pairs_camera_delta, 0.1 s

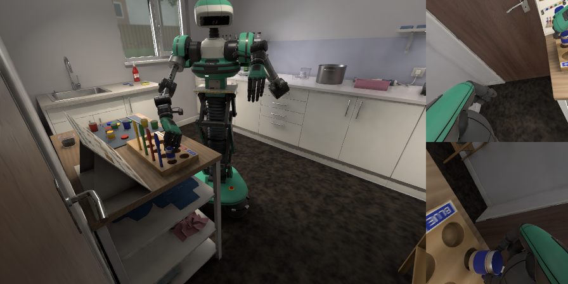R -188 34 829, -27 95 13, 76 29 -58, 20, tips 15 22 124, 16 70 125, 6 45 63, -10 43 56, -22 42 51. L 178 -214 879, 3 89 46, 23 -46 86, 96, tips 15 12 123, 21 -106 124, 4 -106 125, -13 -107 122, -28 -104 102. Base. Camera 1347, -3 -89 -46

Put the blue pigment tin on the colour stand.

R: position x=+3 y=+2 z=-2 rotation rx=-0.1 ry=+0.2 rz=+0.0 grip=-15 thumb thumb_x=+2 thumb_y=+20 thumb_z=-5 index index_x=+3 index_y=-21 index_z=-6 middle middle_x=+0 middle_y=+0 middle_z=+0 ring ring_x=+0 ring_y=+0 ring_z=+0 little little_x=+0 little_y=+0 little_z=+0 | L: position x=+0 y=-1 z=+0 | base forward=+0 left=+0 turn_left=+0.0
